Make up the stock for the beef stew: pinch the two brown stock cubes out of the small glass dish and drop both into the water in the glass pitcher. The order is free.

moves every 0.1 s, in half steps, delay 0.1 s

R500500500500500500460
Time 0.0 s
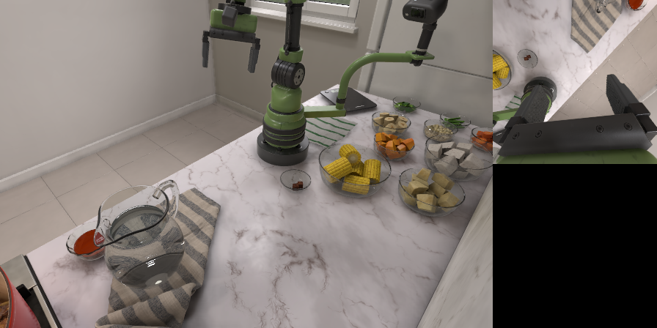C537 R493554414485597480402483488094

R506504499498498499460
R511512499498492496462
R524526499496484492500
R535540497494474488500
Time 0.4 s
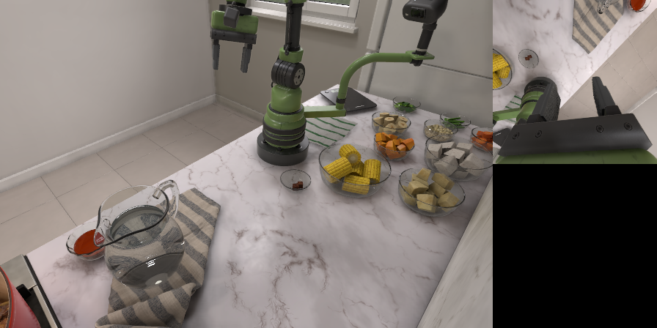C537 R494555414487597479402484486054

R548554497491468483500
R557562496491464480500
R559564496489462478500
R562566496489460478500
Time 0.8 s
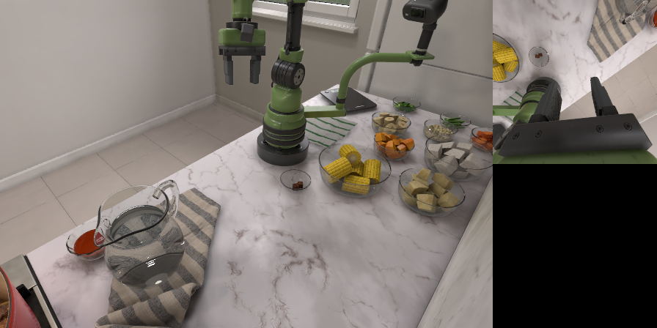C537 R503565413502596473406493467050

R561566497487460477500
R561566497487458477500
R558566498488460480500
R558566498488460480500
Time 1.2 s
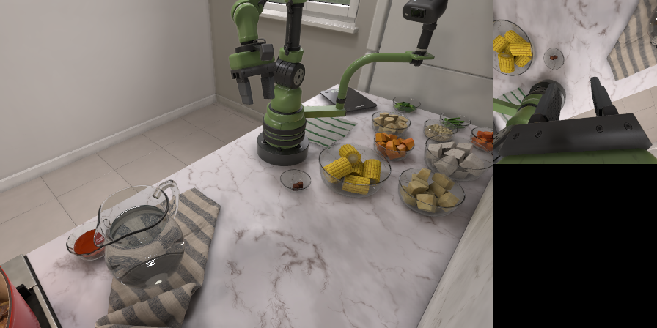C537 R511575412519593469414500448050

R558568498488460480500
R558568498489460478500
R557566499489460478500
R554564500489460478500
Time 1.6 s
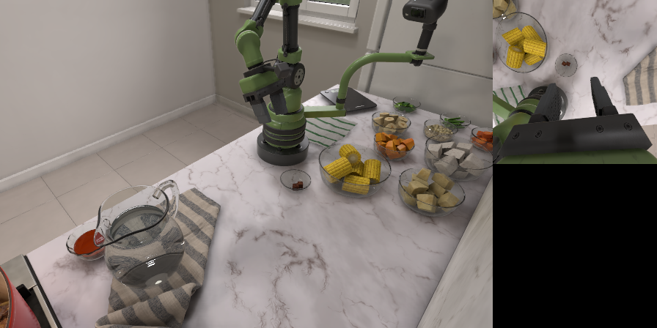C537 R521586412536588469429505430050

R554564500491460480500
R551564500489462481500
R551564500491462483500
R548564500489462481500
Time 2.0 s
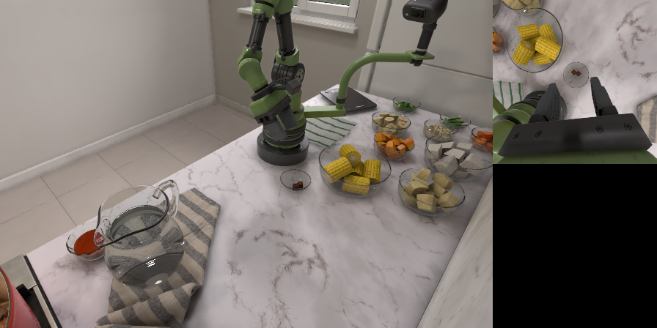C537 R530597412553581474447508416050

R548566500489462481500
R547566502489462481500
R544568502489460481500
R543570501489462481500
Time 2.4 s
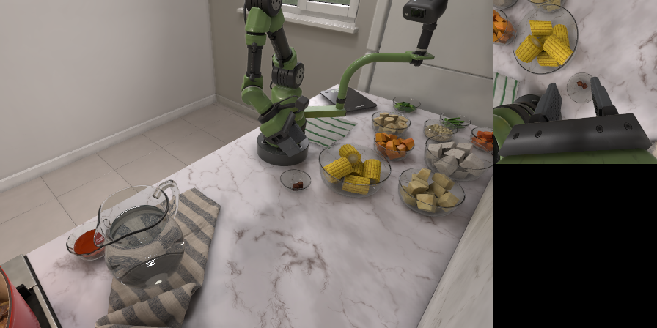C537 R539609412567572484470508405050

R538570500488462480500
R534570502487466482500
R523562503487470484500
R516550502490478490500
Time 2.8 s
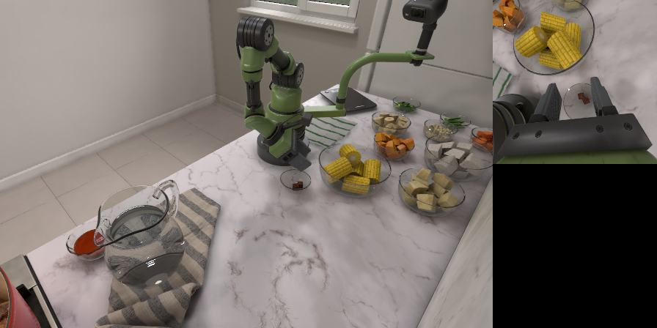C537 R544619412576565493488504401050

R508532503492486494500
R504516501
hold
hold
